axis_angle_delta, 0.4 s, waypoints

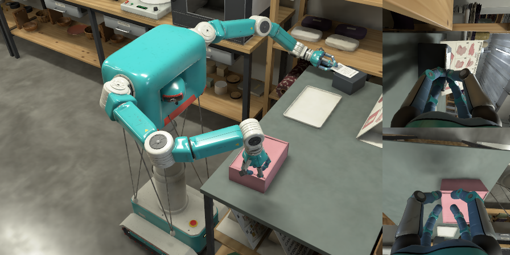R 567 -142 152, 2 22 -97, -76 63 13, 28, tips 0 -21 123, 21 0 123, 0 20 123, -21 0 123. L 510 761 81, 98 5 -18, 9 72 69, 0, tips 0 5 121, 5 0 122, 0 -5 123, -5 0 123. Base. Camera 1020 -1045 1206, -48 59 -65, 80 59 -6

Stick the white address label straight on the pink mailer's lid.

right position: -0.1 0.0 0.1; rotation: 0.16 -0.99 0.04 0.1; gripper: 2.8; thumb: 0.0 0.0 0.0; index: 0.0 0.0 0.0; middle: 0.0 0.0 0.0; ring: 0.0 0.0 0.0
left position: -2.1 0.6 3.0; rotation: 0.13 -0.27 0.95 0.1; gripper: 0.0; thumb: 0.0 -1.9 -1.4; index: -3.0 -0.1 -2.7; middle: 0.0 3.3 -3.0; ring: 3.4 -0.1 -3.1
base: 0.0 0.0 0.0
